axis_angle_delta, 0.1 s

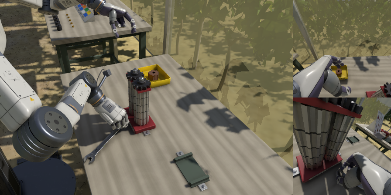R 455 -225 32, 21 14 -97, 54 -84 0, 11, tips 15 28 125, 15 62 125, 7 44 66, -10 40 58, -21 40 52. L 576 40 292, 15 -55 -82, -96 -26 0, 69, tips 15 -5 124, 24 -89 126, 6 -89 125, -10 -40 66, -21 -39 59. Base. Camera 274 -877 677, 32 73 -61, 92 -40 1

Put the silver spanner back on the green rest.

right position: -0.1 0.0 3.1; rotation: -0.68 -0.62 0.39 0.1; gripper: 0.0; thumb: 0.1 0.7 -0.1; index: 0.1 -0.5 -0.1; middle: 0.0 0.0 -0.2; ring: -0.1 0.2 0.0; little: 0.0 0.1 0.0
left position: 0.0 0.0 0.0; gripper: 6.8; thumb: 0.0 0.0 0.0; index: 0.0 0.0 0.0; middle: 0.0 -0.1 0.0; ring: 0.0 0.0 0.0; little: 0.0 0.0 -0.1
base: 0.0 0.0 0.0
